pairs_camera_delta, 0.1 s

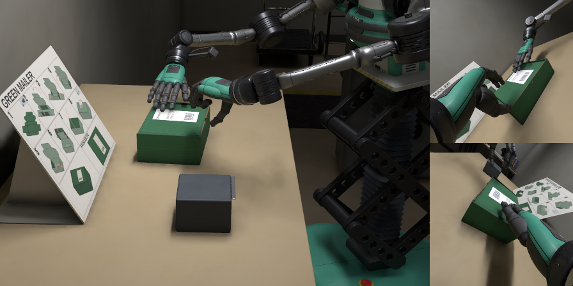R -113 -88 1817, -6 99 16, -16 15 -98, 30, tips 56 104 74, 27 144 97, 4 154 102, -18 145 98, -40 123 85. L -23 -74 1555, -40 64 65, 63 71 -31, 50, tips 15 -14 125, 24 -79 125, 6 -79 125, -10 -40 66, -21 -39 60. Base. Camera 1446, 2 -92 -39

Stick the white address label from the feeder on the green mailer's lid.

R: position x=-1 y=+15 z=+5 rotation rx=+0.1 ry=+0.0 rz=-0.1 grip=-1 index index_x=+0 index_y=+0 index_z=+0 middle middle_x=+0 middle_y=-1 middle_z=+1 ring ring_x=+0 ring_y=+0 ring_z=+0 little little_x=-1 little_y=+0 little_z=+0 | L: position x=+0 y=+0 z=+0 grip=-1 thumb thumb_x=+0 thumb_y=+1 thumb_z=+0 middle middle_x=+0 middle_y=+0 middle_z=+0 ring ring_x=+0 ring_y=+0 ring_z=+0 little little_x=+0 little_y=+0 little_z=+0 | base forward=+0 left=+0 turn_left=+0.0
